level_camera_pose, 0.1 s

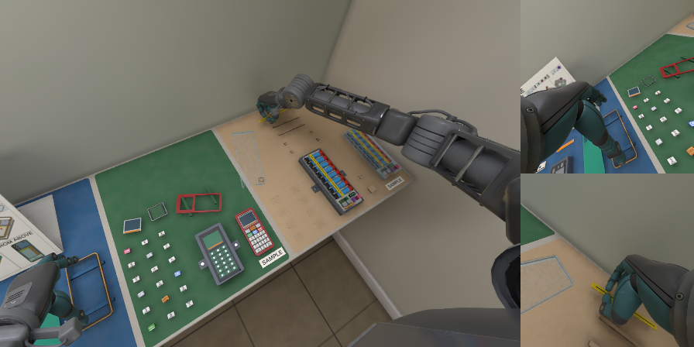R 66 645 597, 1 100 0, -60 0 80, 0, tips 18 34 106, 19 55 108, 6 43 67, -10 41 60. L -319 518 24, -1 100 0, 51 0 -86, 96, tips 15 12 123, 21 -106 124, 4 -106 125, -13 -107 122. Base. Camera 1499, 6 87 49, 100 -7 0
R516661399501600500440500580000t500500500i500500500m500500500r500500500 L420630256499600500551500414096t500500500i500500500m500500500r500500500 B500500500

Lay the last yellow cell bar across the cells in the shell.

R524658392501600500465501594000t500502498i500497498
